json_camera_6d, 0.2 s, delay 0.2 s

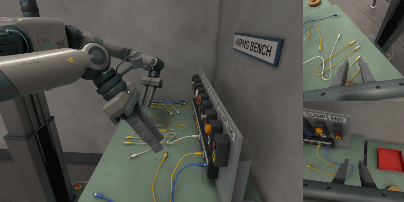R 16 107 485, 59 76 25, -11 39 -92, 34. L -38 20 1094, -28 95 -14, -85 -18 49, 34. Base. Camera 607, -3 -92 -38
{"right": {"position": [0.016, 0.107, 0.485], "rotation": [0.797, -0.517, -0.314, -0.111, 0.386, -0.916], "gripper": 0.034}, "left": {"position": [-0.038, 0.020, 1.094], "rotation": [-0.444, -0.262, -0.857, -0.851, -0.176, 0.494], "gripper": 0.034}, "base": [0.000, 0.000, 0.000]}

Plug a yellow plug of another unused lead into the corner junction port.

{"right": {"position": [0.016, 0.108, 0.485], "rotation": [0.796, -0.517, -0.314, -0.111, 0.386, -0.916], "gripper": 0.034}, "left": {"position": [-0.057, 0.058, 1.086], "rotation": [-0.650, -0.328, -0.685, -0.624, -0.284, 0.728], "gripper": 0.034}, "base": [0.000, 0.000, 0.000]}
